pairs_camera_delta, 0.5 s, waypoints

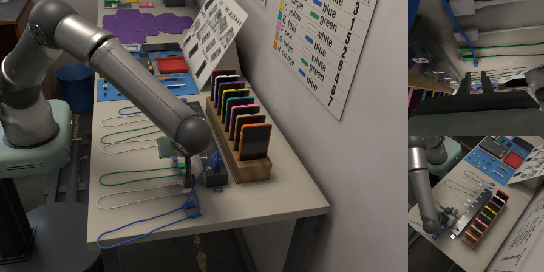R -71 37 927, -22 17 96, -96 13 -25, 23. Base. Camera 621, 4 -81 -59

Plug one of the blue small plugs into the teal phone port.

position x=-4 y=+20 z=+21 rotation rx=+0.2 ry=+0.9 rz=+0.2 | base forward=+0 left=+0 turn_left=+0.0
